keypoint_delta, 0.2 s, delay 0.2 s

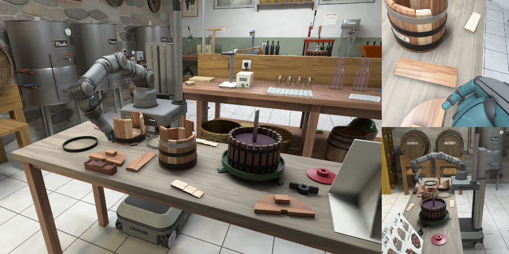R -334 389 910, -12 80 58, 67 50 -56, 30, tips 13 10 105, 13 68 106, 6 36 62. Base. Camera 514, 0 36 93, 100 0 0

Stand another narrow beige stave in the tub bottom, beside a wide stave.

R490494474507508496484515469t500500500i500500500m500501500 B500500500
